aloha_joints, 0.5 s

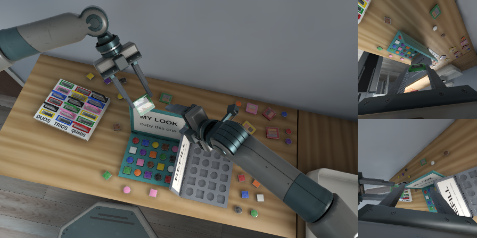R joints 100 74 -106 130 -99 43 99, 544 -260 259, 42 49 -76, -49 -59 -65, 86. L joints 86 9 -83 71 122 -80 102, 586 -132 281, -42 -50 -76, 70 -71 8, 57. Torso joints 710. Camera 251 -254 978, 38 -2 -93, 14 -99 7
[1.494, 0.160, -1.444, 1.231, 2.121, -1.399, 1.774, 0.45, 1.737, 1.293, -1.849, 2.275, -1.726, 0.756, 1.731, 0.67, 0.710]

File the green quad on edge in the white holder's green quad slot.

[1.525, 0.345, -1.503, 1.495, 1.936, -1.424, 1.517, 0.40, 1.750, 1.271, -1.950, 1.918, -1.472, 0.921, 1.277, 0.55, 0.711]
